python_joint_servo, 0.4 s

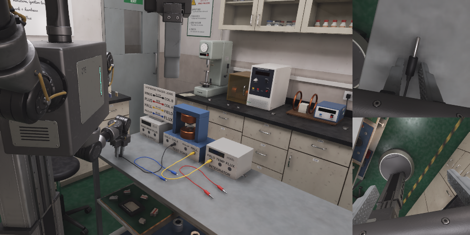R joints -11 146 45 110 -83 58 144, 378 -326 657, 0 0 -100, 0 -100 0, 110. L joints -11 -5 74 107 0 -96 70, 67 575 15, -14 10 -99, 61 79 0, 24. Torso joints 911. Base. Camera 387 -745 709, 0 95 -32, 100 1 4
right.servo_j([-0.199, 2.557, 0.782, 1.925, -1.456, 1.016, 2.509])
right.gripper.move(0.110)
left.servo_j([-0.195, -0.087, 1.286, 1.868, -0.003, -1.670, 1.215])
left.gripper.move(0.024)
torso.move(0.911)
base.move(0.000, 0.000, 0.000)

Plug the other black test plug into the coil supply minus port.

left.servo_j([-0.195, -0.087, 1.286, 1.865, -0.003, -1.666, 1.214])
left.gripper.move(0.000)
